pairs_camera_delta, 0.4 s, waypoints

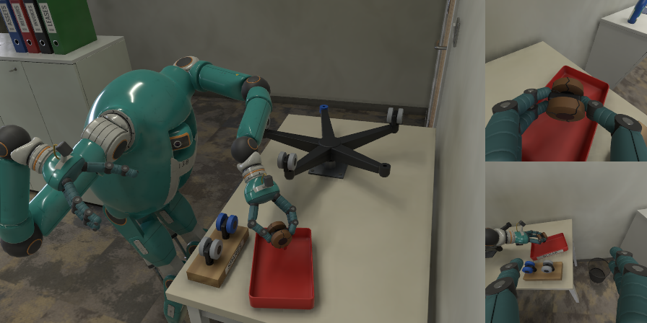R -270 72 849, 88 48 5, -30 63 -71, 126, tips 0 -75 146, 12 74 147, -12 74 147. L 88 177 997, 35 88 -30, -92 27 -28, 40, tips 0 27 143, 12 -30 146, -12 -31 146. Base. Camera 796, -9 -84 -53

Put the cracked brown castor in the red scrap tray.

R: position x=+0 y=+0 z=+0 | L: position x=+4 y=+38 z=+21 rotation rx=-0.7 ry=+0.0 rz=+0.2 grip=-15 thumb thumb_x=+0 thumb_y=-39 thumb_z=-19 index index_x=+0 index_y=+38 index_z=-15 middle middle_x=+0 middle_y=+39 middle_z=-17 | base forward=+0 left=+0 turn_left=+0.0
